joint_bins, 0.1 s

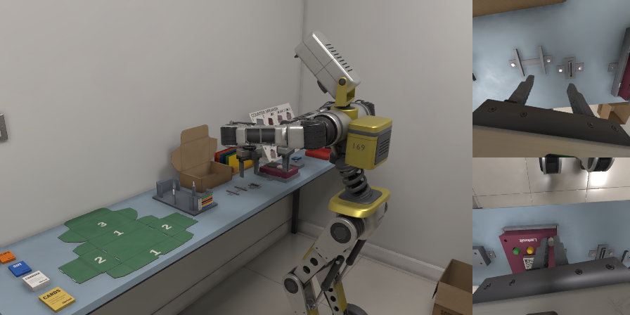R joints 78 41 -95 115 -103 82 -116, 374 -133 67, 0 0 -100, -19 98 0, 11. L joints 84 23 -97 92 -96 81 50, 448 62 83, 0 0 -100, -33 -94 0, 66. Torso joints 397. Base. Camera -586 1396 727, 61 -73 -32, -77 -64 0

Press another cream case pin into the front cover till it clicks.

126 127 127 127 126 126 128 1 128 128 128 128 128 128 128 153 128 128 128 128
